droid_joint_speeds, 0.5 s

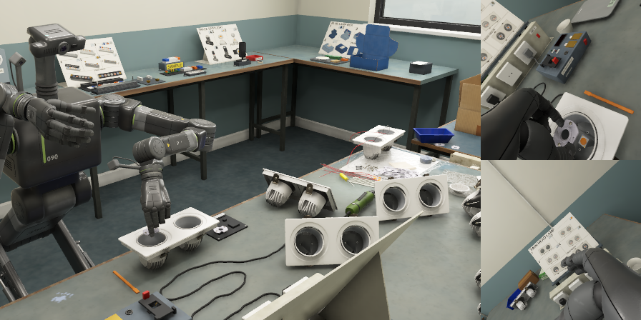R joints 76 29 -14 122 40 -94 109, 530 -153 1241, 56 80 -21, 81 -58 -4, 96, tips 15 -12 123, 21 106 124, 4 106 125, -13 107 122, -28 104 102. L joints 85 30 -77 108 56 -72 45, 506 13 877, 1 0 -100, -83 55 -1, 16, tips 15 -23 124, 15 -65 125, 7 -44 68, -10 -41 61, -21 -40 55. Torso joints 210. Base. Camera 1499 -721 1572, -62 69 -37, 74 67 1

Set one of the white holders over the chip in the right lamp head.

[0.00, 0.00, 0.00, 0.00, 0.00, 0.00, 0.00, 0.00, 0.000, 0.000, 0.000, 0.000, 0.000, 0.000, 0.000, 0.000, 0.000, 0.000, 0.000, 0.000, 0.000, 0.000, 0.000, -0.10, 0.01, -0.07, -0.02, -0.12, 0.09, 0.02, 0.99, 0.000, 0.000, 0.000, 0.000, 0.000, 0.000, 0.000, 0.000, 0.000, 0.000, 0.000, 0.000, 0.000, 0.000, 0.000, 0.000, 0.000, 0.000, 0.000]
